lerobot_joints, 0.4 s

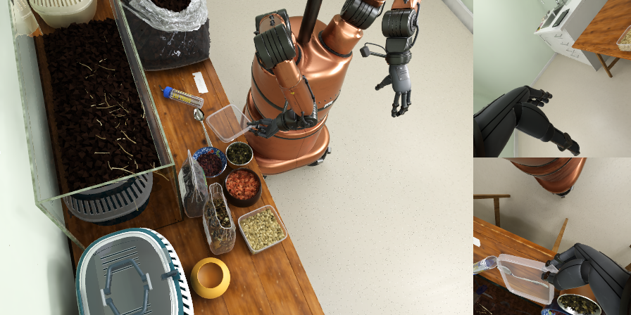R joints 16 43 11 130 -75 76 9, 255 -330 57, -49 -87 -8, 10 4 -99, 0, tips 12 33 104, 20 43 106, 5 44 105, -8 36 47. L joints -38 18 0 101 -49 50 60, 462 -14 330, 0 0 -100, -100 0 0, 81, tips 13 10 103, 18 -89 104, 3 -89 105, -11 -90 102. Torso joints 13. Camera 929 -712 1180, -44 23 -87, 35 93 7
{"right_j1.pos": 15.5, "right_j2.pos": 43.1, "right_j3.pos": 10.9, "right_j4.pos": 130.0, "right_j5.pos": -75.0, "right_j6.pos": 75.8, "right_j7.pos": 9.3, "right_grip.pos": 0, "right_thumb_x.pos": 11.9, "right_thumb_y.pos": 33.5, "right_thumb_z.pos": 104.0, "right_index_x.pos": 19.5, "right_index_y.pos": 43.2, "right_index_z.pos": 105.8, "right_middle_x.pos": 4.6, "right_middle_y.pos": 44.5, "right_middle_z.pos": 104.8, "right_ring_x.pos": -8.3, "right_ring_y.pos": 36.0, "right_ring_z.pos": 46.7, "left_j1.pos": -37.9, "left_j2.pos": 18.2, "left_j3.pos": -0.4, "left_j4.pos": 100.9, "left_j5.pos": -48.9, "left_j6.pos": 50.4, "left_j7.pos": 59.6, "left_grip.pos": 100, "left_thumb_x.pos": 12.6, "left_thumb_y.pos": 10.3, "left_thumb_z.pos": 103.3, "left_index_x.pos": 17.8, "left_index_y.pos": -89.0, "left_index_z.pos": 104.3, "left_middle_x.pos": 3.4, "left_middle_y.pos": -89.5, "left_middle_z.pos": 105.3, "left_ring_x.pos": -10.6, "left_ring_y.pos": -90.1, "left_ring_z.pos": 102.1, "t1.pos": 13.2}

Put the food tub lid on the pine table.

{"right_j1.pos": 16.5, "right_j2.pos": 45.9, "right_j3.pos": 9.7, "right_j4.pos": 129.8, "right_j5.pos": -77.0, "right_j6.pos": 73.2, "right_j7.pos": 12.3, "right_grip.pos": 0, "right_thumb_x.pos": 16.5, "right_thumb_y.pos": 62.4, "right_thumb_z.pos": 87.5, "right_index_x.pos": 15.5, "right_index_y.pos": 26.2, "right_index_z.pos": 97.6, "right_middle_x.pos": 4.2, "right_middle_y.pos": 31.1, "right_middle_z.pos": 97.0, "right_ring_x.pos": -8.3, "right_ring_y.pos": 36.0, "right_ring_z.pos": 46.6, "left_j1.pos": -37.9, "left_j2.pos": 18.2, "left_j3.pos": -0.4, "left_j4.pos": 100.9, "left_j5.pos": -48.9, "left_j6.pos": 50.3, "left_j7.pos": 59.6, "left_grip.pos": 100, "left_thumb_x.pos": 12.6, "left_thumb_y.pos": 10.3, "left_thumb_z.pos": 103.3, "left_index_x.pos": 17.8, "left_index_y.pos": -89.0, "left_index_z.pos": 104.3, "left_middle_x.pos": 3.4, "left_middle_y.pos": -89.5, "left_middle_z.pos": 105.3, "left_ring_x.pos": -10.6, "left_ring_y.pos": -90.1, "left_ring_z.pos": 102.1, "t1.pos": 13.3}
